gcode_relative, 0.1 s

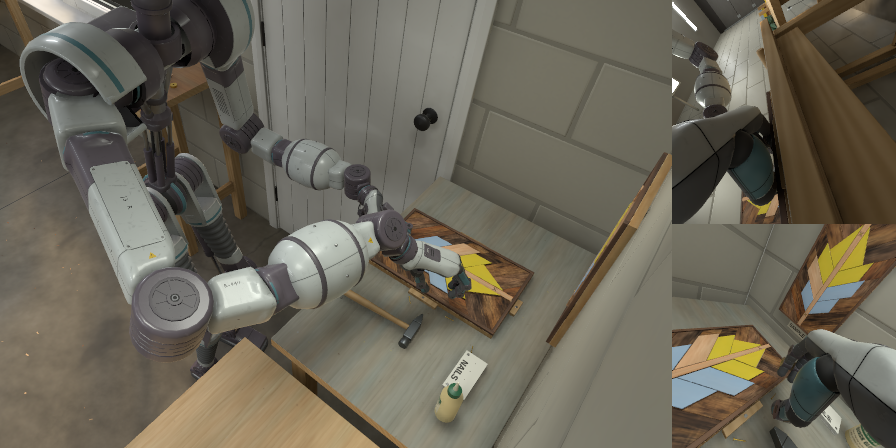R 735 -14 961, 16 10 -98, 95 26 18, 41, tips 21 27 153, 34 88 154, 9 89 155. L 612 162 896, 100 -5 -7, 4 98 -19, 0, tips 23 -50 133, 28 -64 135, 9 -56 81. Base. Camera 787 -750 1897, -27 63 -73, 90 43 3

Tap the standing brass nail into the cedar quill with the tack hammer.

T1 G91 G1 X-5.0 Y-11.7 Z-7.6 A-2.1 B1.6 C-3.0 S41.0
